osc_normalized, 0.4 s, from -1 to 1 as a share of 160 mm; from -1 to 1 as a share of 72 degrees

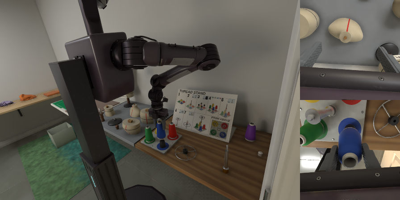R 252 -125 160, 0 0 -100, 15 -99 0, 46. L 446 423 292, 0 0 -100, 0 100 0, 110. Base. Camera -304 -656 645, 64 67 -37, 68 -72 -14

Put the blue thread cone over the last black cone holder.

[0.010, 0.001, -0.194, 0.000, 0.000, 0.000, 0.28, 0.000, 0.000, 0.000, 0.000, 0.000, 0.000, -1.00, 0.000, 0.000, 0.000]
